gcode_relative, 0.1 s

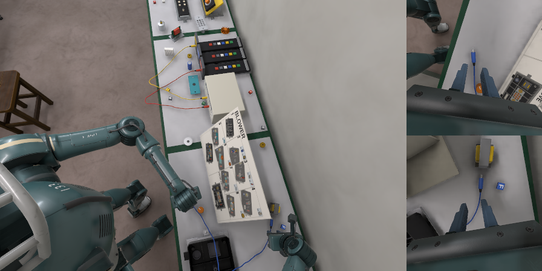R 512 -469 85, 9 12 -99, 77 -64 -1, 28. L 342 -122 80, 5 13 -99, 93 -36 0, 28. Base. Camera 338 -193 948, 26 24 -94, 75 -66 3

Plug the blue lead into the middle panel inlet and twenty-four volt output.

T1 G91 G1 X1.5 Y0.0 Z-1.3 A0.0 B-0.2 C-0.3 S28.3
T2 G91 G1 X0.1 Y-0.3 Z-0.3
